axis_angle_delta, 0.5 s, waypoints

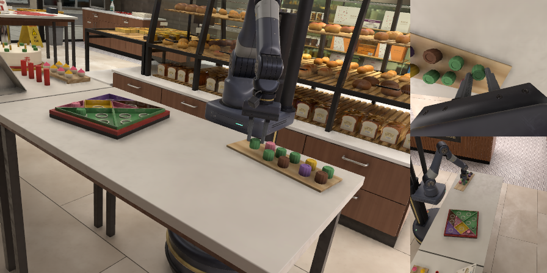R 351 258 878, 0 -1 -100, 46 -89 1, 31. Base. Camera 1285 745 1269, -75 -55 -36, -62 78 11

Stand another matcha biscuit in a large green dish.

position: 3.3 -8.4 4.3; rotation: 0.97 0.22 0.09 0.2; gripper: 2.7
